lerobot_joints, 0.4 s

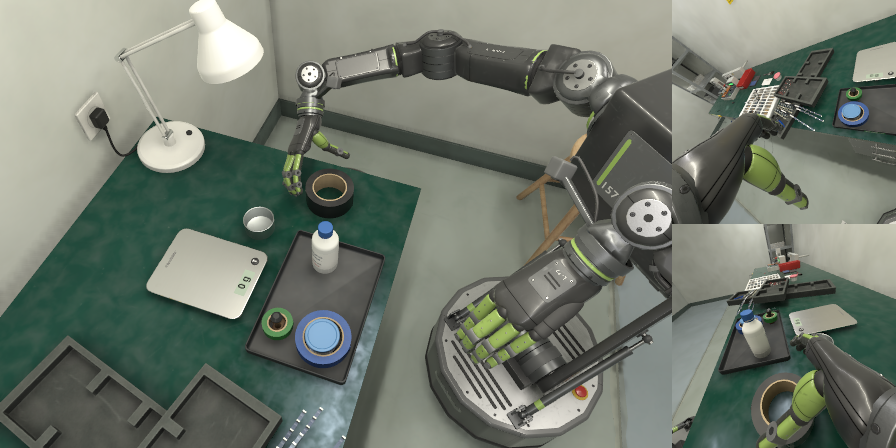R joints 43 66 -45 53 133 -77 -34, 467 -438 98, -23 67 -70, 94 33 1, 96, tips 16 -30 113, 21 123 113, 3 124 114, -13 124 110, -29 120 89. L joints 115 33 -84 110 -99 93 -103, 458 78 360, 0 0 -100, -100 0 0, 96, tips 15 12 123, 21 -106 124, 4 -106 125, -13 -107 122, -28 -104 102. Torso joints 367. Camera 780 202 955, -27 -49 -83, -90 44 3
{"right_j1.pos": 43.2, "right_j2.pos": 65.8, "right_j3.pos": -45.2, "right_j4.pos": 53.4, "right_j5.pos": 132.9, "right_j6.pos": -76.9, "right_j7.pos": -34.4, "right_grip.pos": 100, "right_thumb_x.pos": 15.6, "right_thumb_y.pos": -29.7, "right_thumb_z.pos": 112.7, "right_index_x.pos": 21.3, "right_index_y.pos": 123.2, "right_index_z.pos": 112.6, "right_middle_x.pos": 3.5, "right_middle_y.pos": 124.1, "right_middle_z.pos": 114.1, "right_ring_x.pos": -12.6, "right_ring_y.pos": 123.9, "right_ring_z.pos": 110.3, "right_little_x.pos": -29.0, "right_little_y.pos": 119.9, "right_little_z.pos": 89.5, "left_j1.pos": 115.1, "left_j2.pos": 32.9, "left_j3.pos": -83.7, "left_j4.pos": 110.4, "left_j5.pos": -99.5, "left_j6.pos": 93.2, "left_j7.pos": -103.3, "left_grip.pos": 100, "left_thumb_x.pos": 15.0, "left_thumb_y.pos": 12.0, "left_thumb_z.pos": 123.1, "left_index_x.pos": 21.1, "left_index_y.pos": -105.7, "left_index_z.pos": 124.2, "left_middle_x.pos": 4.0, "left_middle_y.pos": -106.2, "left_middle_z.pos": 125.3, "left_ring_x.pos": -12.6, "left_ring_y.pos": -106.9, "left_ring_z.pos": 121.5, "left_little_x.pos": -28.2, "left_little_y.pos": -104.4, "left_little_z.pos": 102.2, "t1.pos": 366.7}

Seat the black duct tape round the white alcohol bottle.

{"right_j1.pos": 37.7, "right_j2.pos": 64.2, "right_j3.pos": -44.2, "right_j4.pos": 50.5, "right_j5.pos": 134.1, "right_j6.pos": -75.9, "right_j7.pos": -40.0, "right_grip.pos": 100, "right_thumb_x.pos": 15.5, "right_thumb_y.pos": -27.8, "right_thumb_z.pos": 114.1, "right_index_x.pos": 21.3, "right_index_y.pos": 121.2, "right_index_z.pos": 114.5, "right_middle_x.pos": 4.0, "right_middle_y.pos": 121.2, "right_middle_z.pos": 116.0, "right_ring_x.pos": -12.6, "right_ring_y.pos": 121.5, "right_ring_z.pos": 112.2, "right_little_x.pos": -28.5, "right_little_y.pos": 117.4, "right_little_z.pos": 92.0, "left_j1.pos": 115.0, "left_j2.pos": 32.9, "left_j3.pos": -83.8, "left_j4.pos": 110.3, "left_j5.pos": -99.5, "left_j6.pos": 93.2, "left_j7.pos": -103.4, "left_grip.pos": 100, "left_thumb_x.pos": 15.0, "left_thumb_y.pos": 11.9, "left_thumb_z.pos": 123.1, "left_index_x.pos": 21.1, "left_index_y.pos": -105.6, "left_index_z.pos": 124.2, "left_middle_x.pos": 3.9, "left_middle_y.pos": -106.2, "left_middle_z.pos": 125.3, "left_ring_x.pos": -12.6, "left_ring_y.pos": -106.9, "left_ring_z.pos": 121.5, "left_little_x.pos": -28.2, "left_little_y.pos": -104.3, "left_little_z.pos": 102.2, "t1.pos": 366.6}
